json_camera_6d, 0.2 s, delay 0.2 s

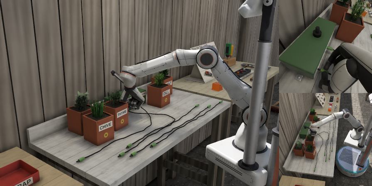R -88 103 1812, -38 85 35, 61 -5 79, 0, tips 26 50 154, 26 78 157, 9 64 90, -14 61 80, -31 59 73. Base. Camera 1573, 0 -95 -33
{"arm": {"position": [-0.088, 0.103, 1.812], "rotation": [-0.694, -0.517, 0.500, 0.609, -0.052, 0.791], "gripper": 0.000, "thumb": [0.026, 0.050, 0.154], "index": [0.026, 0.078, 0.157], "middle": [0.009, 0.064, 0.090], "ring": [-0.014, 0.061, 0.080], "little": [-0.031, 0.059, 0.073]}, "base": [0.000, 0.000, 0.000]}

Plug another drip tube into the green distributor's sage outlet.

{"arm": {"position": [-0.089, 0.102, 1.813], "rotation": [-0.694, -0.520, 0.499, 0.608, -0.052, 0.792], "gripper": 0.000, "thumb": [0.027, 0.058, 0.151], "index": [0.027, 0.071, 0.154], "middle": [0.009, 0.064, 0.092], "ring": [-0.014, 0.060, 0.081], "little": [-0.030, 0.058, 0.074]}, "base": [0.000, 0.000, 0.000]}
